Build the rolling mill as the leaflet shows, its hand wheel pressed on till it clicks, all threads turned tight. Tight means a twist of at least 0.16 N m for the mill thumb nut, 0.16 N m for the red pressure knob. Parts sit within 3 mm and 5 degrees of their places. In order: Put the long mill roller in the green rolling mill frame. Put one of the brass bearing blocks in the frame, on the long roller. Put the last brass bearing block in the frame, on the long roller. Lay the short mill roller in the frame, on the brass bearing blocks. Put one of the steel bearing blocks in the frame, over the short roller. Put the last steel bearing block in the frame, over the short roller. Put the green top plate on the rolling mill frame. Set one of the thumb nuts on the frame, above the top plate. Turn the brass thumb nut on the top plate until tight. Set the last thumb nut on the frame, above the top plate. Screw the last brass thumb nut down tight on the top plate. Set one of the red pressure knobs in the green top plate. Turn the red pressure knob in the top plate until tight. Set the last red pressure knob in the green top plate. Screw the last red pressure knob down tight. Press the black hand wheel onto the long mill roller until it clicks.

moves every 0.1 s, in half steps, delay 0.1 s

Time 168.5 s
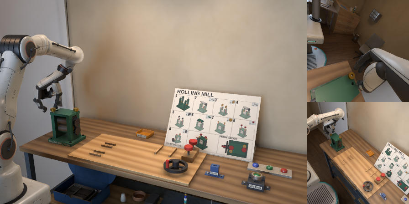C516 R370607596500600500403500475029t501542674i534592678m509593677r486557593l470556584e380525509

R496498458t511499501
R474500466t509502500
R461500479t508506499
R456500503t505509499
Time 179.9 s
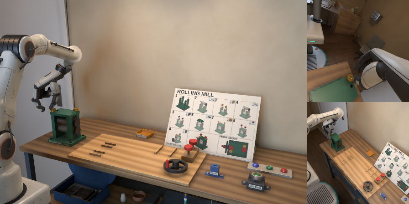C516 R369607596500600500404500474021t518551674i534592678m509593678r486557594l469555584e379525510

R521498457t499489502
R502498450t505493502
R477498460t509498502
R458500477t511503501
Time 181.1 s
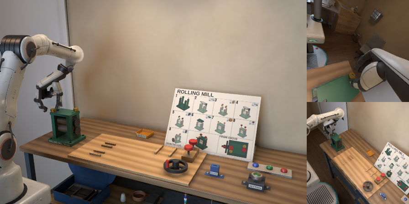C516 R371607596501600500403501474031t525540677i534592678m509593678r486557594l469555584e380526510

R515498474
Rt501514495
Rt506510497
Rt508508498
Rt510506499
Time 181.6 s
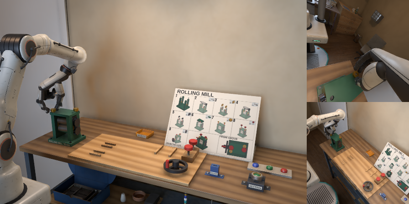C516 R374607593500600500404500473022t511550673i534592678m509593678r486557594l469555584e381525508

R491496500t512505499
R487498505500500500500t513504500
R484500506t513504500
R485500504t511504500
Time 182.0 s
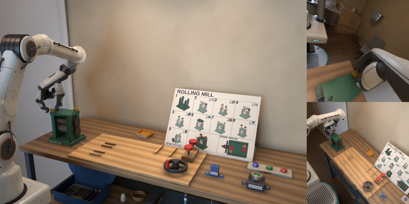C516 R373607595500600501404501473025t517546675i534592678m509593678r486557594l469555584e380525509

R489490499t509505499
R495480496t507506499
R496476494t506507498
R498476495t505507498
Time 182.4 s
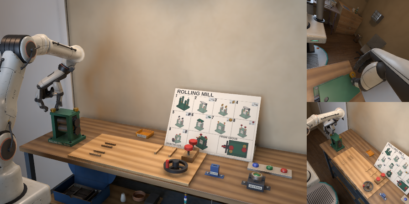C516 R372606596501600500404501473030t523541677i534592678m509593678r486557594l469555584e380525509

R499486497500500500500
Rt498499500
Rt495494502
Rt494493502
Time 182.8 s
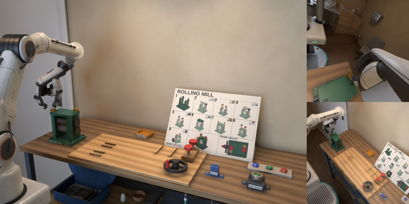C516 R371603595501600500404501473024t528548675i534592678m509593678r486557594l469555584e380525509

hold
hold
R511500492t499499500
R520502485
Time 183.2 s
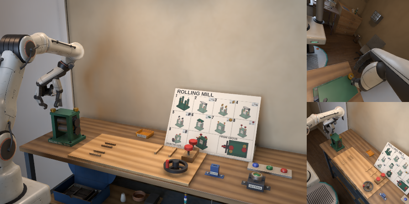C516 R371603595500600500404501473030t522541677i534592678m509593678r486557594l469555584e380525509

R520506485
R513510491
R507514495
R502514496t500503500i499497500m500496500
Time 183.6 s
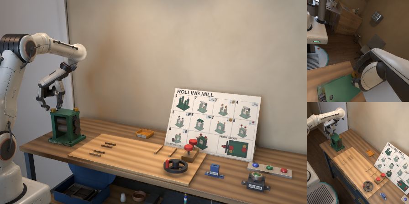C516 R375604593500600501404501473031t522541677i534592678m509593678r486557594l469555584e381525508

R502510496t500505500i499495500m500494500
Rt500505500i500495500
Rt500505500i500495500m500494500
R499498497t500505500i500495500m500494500
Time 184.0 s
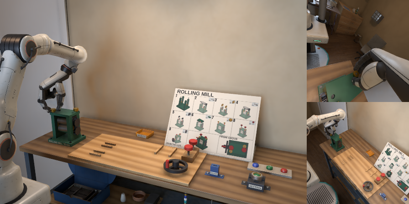C516 R375607593501600500404501473023t521544677i534588678m509588678r486557594l469555584e381525508

Rt500505500i500499500m500494500
Rt500501499i500498499m500498499
Rt500510497i499495498m500496497r500500498l501500499
Rt501518494i498490497m499492495r500500496l501501496
Rt501517495r500500496
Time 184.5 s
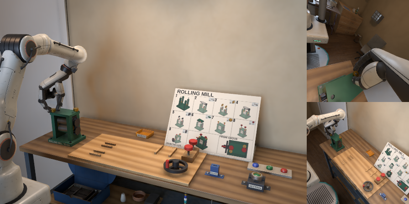C516 R375607593501600500404501473017t522547677i534586678m509584678r486557594l470555584e381525508

R502498496500504500500r500500496l501501496
R501498498500518500500m500493497r500500496l501501497
R499498497500536500500t502516495r500500496l501501497
R500498496502558501500t502517495i498491497r500501496l500501497
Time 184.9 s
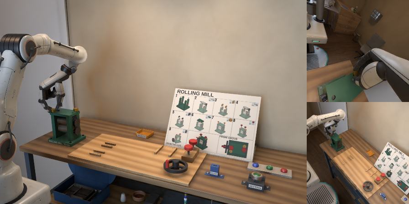C516 R375607593501600500402501478015t521548676i534585678m508583677r486557588l470557579e381524507

R500498496502574501500t502518494i498490497m500492497r500501496l500501497
R500498496502582501500t503521493i498489496m500491496r500501496l500501497
R499498497503582499500t503523492i498488496m500490496r499501496l500501497
R499496497504580500500l500501497
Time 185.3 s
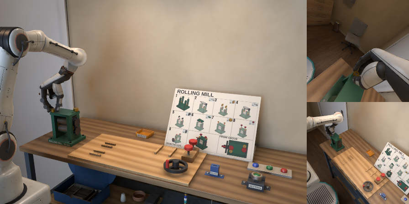C516 R375607593500600498404501530014t521548676i534585678m509583677r486558583l470558575e379517494

R499496497504576500500t504523492r499502498
R499498497503570499500m499491496r500502498
R499498497504564497500
R498496499504556497500
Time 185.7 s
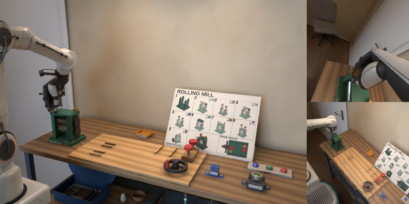C516 R375607593499600498436501577014t521548676i534584678m509582677r486560580l469559573e374513477

R498496499504550497500
R498496499504546497500
R500496500504542497500
R500498500501538498500
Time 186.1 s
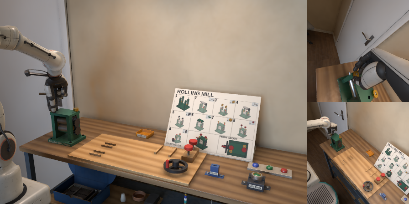C516 R375607593500600499471500596014t519548676i534584678m508583677r486560580l469559572e370511466

R500498500501536498500
R502498501501536498500t508523492r499501499
R502498501501534498500
R502498501499534497500t511523493m500489496
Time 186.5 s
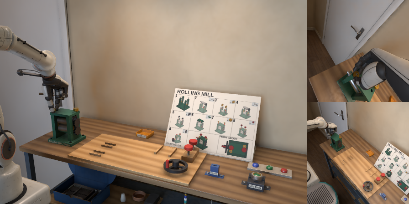C516 R375607593499600500499500600014t516549676i534583677m509584678r486560580l469559572e370511462

R502498501499536497500
R503498499501538498500
R503498499501540498500t514524492
R500498500499542497500
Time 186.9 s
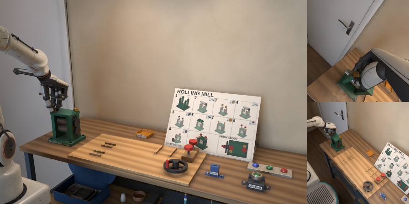C516 R375607593499600500525500597014t515548676i534583677m509584678r485561579l469559572e370511461

R498498499498546499500
R497498501499544497500
R499498502499536497500t513518495i498492497m499494497
R499498502499522497500t505506499i499497499m500498499
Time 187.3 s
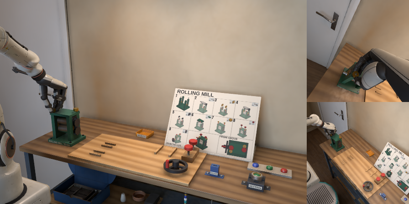C516 R375607592499600501554500584012t514549675i534583677m509581677r485561579l469559572e370511463

Rt501499500i500501500m500501500
Rt502498500i500502500m500502500
Rt502498500i500503500m500502500
Rt503498500i500503500m500503500
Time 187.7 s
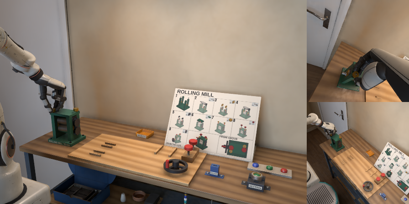C516 R375607593500600500562500579015t512547676i535584677m509582677r485561579l469559572e369511465

Rt503495500i500506500m500508500r500499502l500499502
R500498500t506492500i500507500m500513500r501496504
Rt507492501i499506501m500510501r500497509l501497507
Rt505497501m500504501r500499506l501499504
